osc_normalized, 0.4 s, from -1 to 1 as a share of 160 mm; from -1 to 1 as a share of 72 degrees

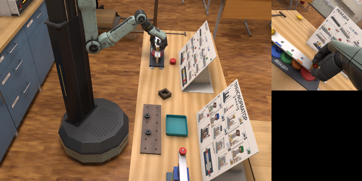R 407 264 103, 0 0 -100, 86 50 0, 18, tips 20 37 148, 31 74 150, 8 73 150, -14 52 67. Base. Camera 983 -1142 1053, -35 66 -66, 88 48 2

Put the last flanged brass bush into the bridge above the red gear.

[-0.001, 0.000, -0.025, 0.000, 0.000, 0.000, 0.95, 0.000, 0.000, 0.000, 0.000, 0.000, 0.000, 0.000, 0.000, 0.000, 0.000, 0.000, 0.000, 0.000, 0.000, 0.000]
